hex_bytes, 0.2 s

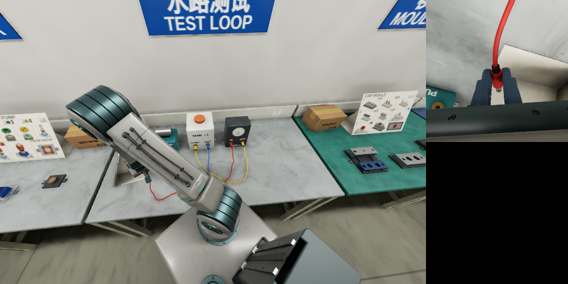R -386 730 397, -23 93 27, -75 0 -66, 14. Base. Head -42 50. Camera 805, 0 77 64, 100 0 0

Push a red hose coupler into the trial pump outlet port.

7466AF83F89782999BFFF800800800800800
